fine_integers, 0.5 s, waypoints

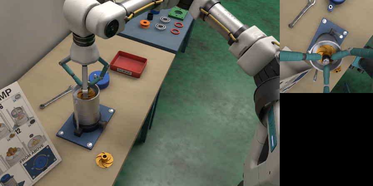R 602 -110 949, 0 0 -100, -100 10 0, 26, tips 0 -19 168, 17 10 168, -17 10 167. Base. Camera 328 430 1573, 12 -69 -71, -95 -29 12
60169,-11019,94936,-21116,23234,37,2574,0,-1924,16767,1673,956,16755,-1661,982,16738,0,0,0

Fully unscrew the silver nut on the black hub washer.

60152,-11022,94948,-2163,31322,32,2562,0,-1841,16763,1684,956,16746,-1672,982,16729,-3,2,0
